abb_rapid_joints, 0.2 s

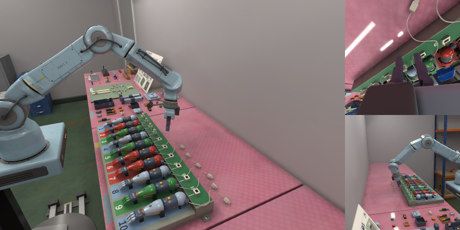R joints -4 54 -16 79 -15 70 -6, 629 -81 55, -21 -14 -97, -35 -91 21, 23. Torso joints 512. Base. Camera 360 -822 492, 33 84 -44, 92 -38 -3
MoveAbsJ [-4.1,54.0,-16.1,79.3,-15.4,69.8,-6.3], vmax, fine, tool0;
g_MoveTo 22.8;
Set_torso [512.4];
Set_base [0.0,0.0,0.0];

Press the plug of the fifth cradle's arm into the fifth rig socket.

MoveAbsJ [-6.3,54.4,-19.6,80.7,-13.1,62.9,3.0], vmax, fine, tool0;
